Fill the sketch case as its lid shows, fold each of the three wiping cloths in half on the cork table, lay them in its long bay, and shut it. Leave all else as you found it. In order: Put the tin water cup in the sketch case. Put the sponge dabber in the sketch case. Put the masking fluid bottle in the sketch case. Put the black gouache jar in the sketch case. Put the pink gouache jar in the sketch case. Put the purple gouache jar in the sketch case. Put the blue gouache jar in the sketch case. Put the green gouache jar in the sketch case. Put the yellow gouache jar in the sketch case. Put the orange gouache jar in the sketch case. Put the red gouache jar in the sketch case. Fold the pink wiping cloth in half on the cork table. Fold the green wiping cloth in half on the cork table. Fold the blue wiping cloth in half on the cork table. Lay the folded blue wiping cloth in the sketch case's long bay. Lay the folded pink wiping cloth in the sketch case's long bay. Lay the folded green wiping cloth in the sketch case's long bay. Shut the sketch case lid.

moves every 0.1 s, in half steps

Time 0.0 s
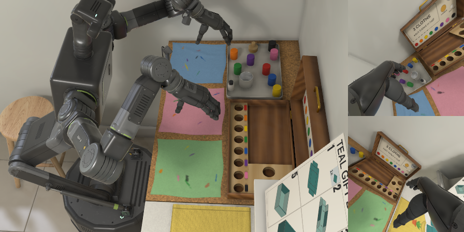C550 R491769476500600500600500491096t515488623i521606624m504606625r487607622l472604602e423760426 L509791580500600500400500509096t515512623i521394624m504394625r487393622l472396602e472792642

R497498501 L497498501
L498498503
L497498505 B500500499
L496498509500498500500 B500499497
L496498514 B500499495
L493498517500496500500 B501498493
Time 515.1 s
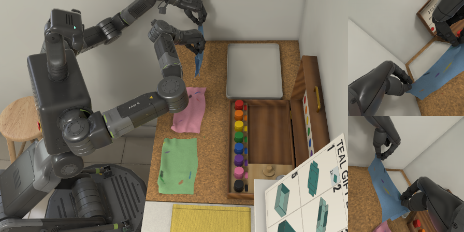C550 R493815595529596501583475549000t514538626i523549625m507551626r490543556l478542551e471779503 L498815639532595502407531519000t515462625i525452625m507450626r490457556l478458551e396819639

hold
hold
hold
hold
L499496497
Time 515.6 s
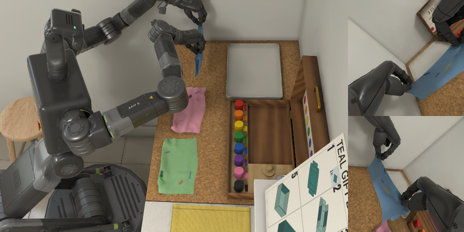C550 R493815595528596501583475549000t514538626i523549625m507551626r490543556l478542551e471779503 L498815639532595502407531519000t515462625i525452625m507450626r490457556l478458551e396819639

R502494497 L499494497
R506492494 L502492497
R512486493500498500500 L503488495500498500500
R515484491 L507484493
R520480492500496500500 L510480492500496500500
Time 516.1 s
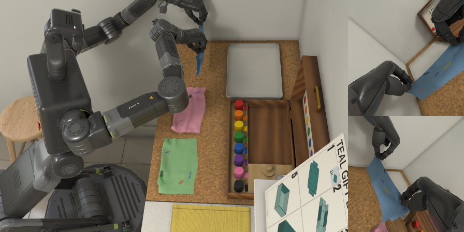C550 R495813594528596501583475550000t514538626i523549625m507551626r490543556l478542551e471778501 L498814639532595502407531519000t515462625i525452625m507450626r490457556l478458551e397818639

R525478490500496500500 L511478490500496500500
R532476488500494500500 L515478488500494500500
R536476485500494500500 L517476485500494500500
R543480482500492500500 L524478482501492498500
R549484480501490498500 L527482477501490498500
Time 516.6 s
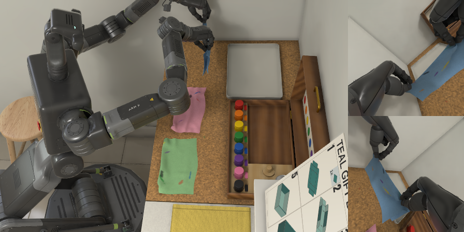C550 R503809592528596502581475554000t514538626i523549625m507551626r490543556l478542551e473776498 L502809637532595504406531514000t515462625i525452625m507450626r490457556l478458551e402815637

R551490476501488498500 L529486474501490498500
R551494476501488498500 L529488474501490498500
R551494476502488497500 L528490473501488498500
R551494476502488497500 L528492473501488498500
R551494476502488497500 L529494471499488497500
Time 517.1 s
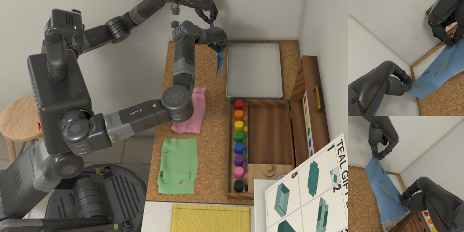C550 R516807587529595506575473561000t514539626i523549625m507551626r490543556l478542551e475777490 L510807631532594507405532506000t515462625i525452625m507450626r490457556l478458551e408814633

R551494476502490497500 L530494472501490498500
R551494476502490497500 L530494472501488498500
R551494476502490497500 L528492473501488498500
R549494477501488498500 L526494474501488498500
R545494479501490498500 L525494476501490498500
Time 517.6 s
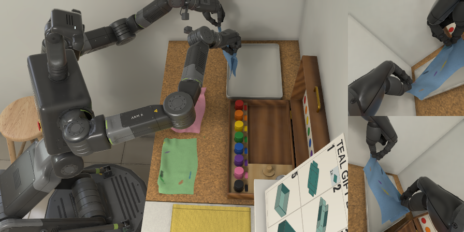C550 R528807582531595510568471567000t514539625i523548625m507551626r490543556l478542551e476779485 L517806625532594510406533497000t515462625i525452625m507450626r490457556l478458551e414812628

R540494483501490498500 L521494478501492498500
R534496484501492498500 L518494480500494500500
R529496485501494496500 L514496485500494500500
R522496488501496498500 L513496487500494500500
R517496489501496498500 L508496491
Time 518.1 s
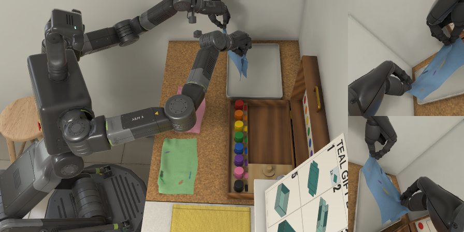C550 R536806579531594512564470571000t514539625i523548625m507551626r490543556l478542551e477780483 L522806621532594512406533492000t515462625i525452625m507450626r490457556l478458551e418811624

R512496493 L504496493
R506498494 L501496496501498498500
hold
hold
L498498499
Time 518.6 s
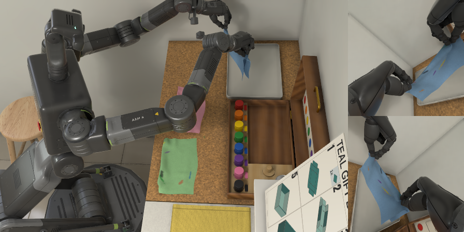C550 R538806578531594513563469572000t514539625i523548625m507551626r490543556l478542551e477780483 L522806620532594513406534490000t515462625i525452625m507450626r490457556l478458551e419810623

hold
hold
B501500493
B502499479
B504499462
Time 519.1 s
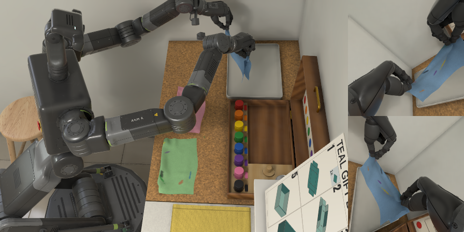C550 R540806575532594512564470570000t514539625i523548625m507551626r490543556l478542551e476780480 L525806617533594512406534492000t515462625i525452625m507450626r490457556l478458551e422810621

B506498449
B507498437
B508497429
B508497425
B508497425
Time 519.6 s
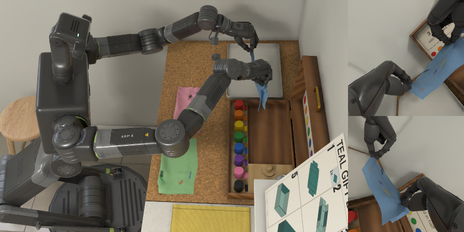C550 R552806533534594504578470554000t514539625i523548625m507551626r490543556l478542551e469780456 L547806578534594504407534513000t515462625i525452625m507450626r490457556l478458551e447810605

R497496498 B508498431
B507498438
B505498450
B504499464
B502500481
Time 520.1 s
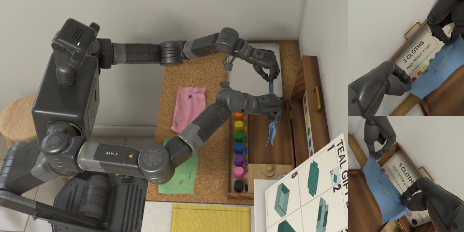C550 R555806494534594498588469537000t514539625i523548625m507551626r490543556l478542551e458780435 L559806539535594498411533532000t515462625i525452625m507450626r490457556l478458551e466810587

hold
hold
hold
hold
hold
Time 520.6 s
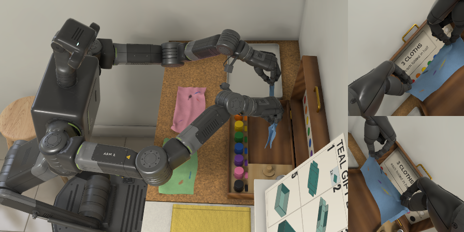C550 R555806493534594497588469536000t514539625i523548625m507551626r490543556l478542551e457780435 L559806538535594497412534533000t515462625i525452625m507450626r490457556l478458551e467810586

hold
hold
hold
hold
hold
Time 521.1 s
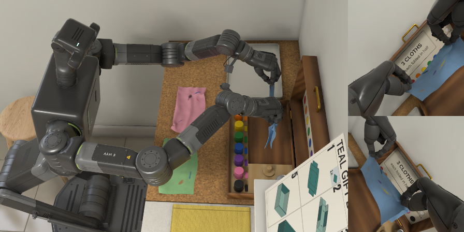C550 R555806493534594497588469536000t514539625i523548625m507551626r490543556l478542551e457780435 L559806538535594497412534533000t515462625i525452625m507450626r490457556l478458551e467810586

hold
hold
hold
hold
hold
R500500500 L500500500
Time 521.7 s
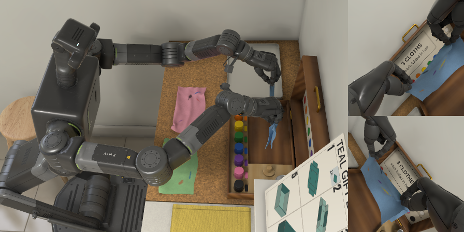C550 R555806493534594497588469536000t514539625i523548625m507551626r490543556l478542551e457780435 L559806538535594497412534533000t515462625i525452625m507450626r490457556l478458551e467810586

R503502502 L503502502
R509504504 L509504504
R512506503498500499500 L514506504
R516508505 L516508505
R520512506499498497500 L517512507
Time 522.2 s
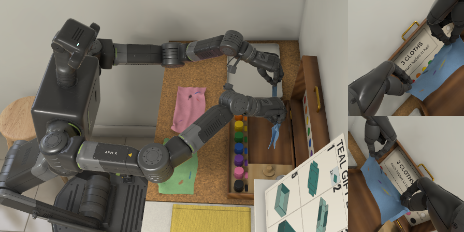C550 R558808494534594497588469537000t514539625i523548625m507551626r490543556l478542551e458781438 L562808539534594497412533533000t515462625i525452625m507450626r490457556l478458551e467810585

R524514506499498497500 L522514507499500497500
R524516506 L524516506
R523518505499500497500 L524520506
R521520504499500497500 L521522504499500497500
R519524500 L516524501
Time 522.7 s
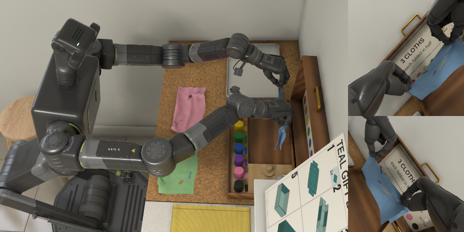C550 R564813495535593497587468538000t514539625i523548625m507551626r490543556l478542551e460783444 L568813540536593496412535533000t515462625i525452625m507450626r490457556l478458551e468810583

R514526500499500497500 L514526500
R511528498499500497500 L513528499
R511528498 L511530498499498497500
R508530498499500497500 L506530499
R504532498 L502530501
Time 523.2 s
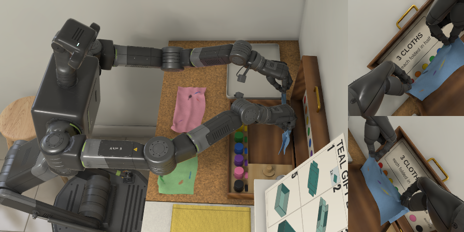C550 R568820495537593496587467538000t514539625i523548625m507551626r490543556l478542551e461787448 L571820540537593496412536532000t515462625i525452625m507450626r490457556l478458551e467813582

R493530500 L494530501
R484524499 L484526502
R474522500 L474520500
R468518501 L468514501
R466514501 L466512501
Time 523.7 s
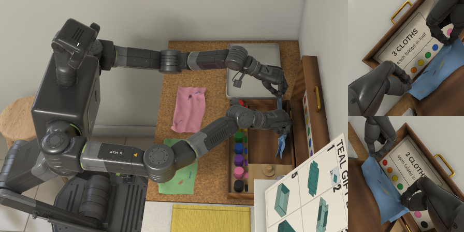C550 R564826496537593496586467538000t514539625i523548625m507551626r490543556l478542551e460790444 L567826540537593496412537532000t515462625i525452625m507450626r490457556l478458551e465818585

R466512501 L466512504
R466512501 L467512502502500501500
R466512501501500503500 L468512501
R466514501 L467514502501502503500
R467514500499500504500 L467514502499502504500
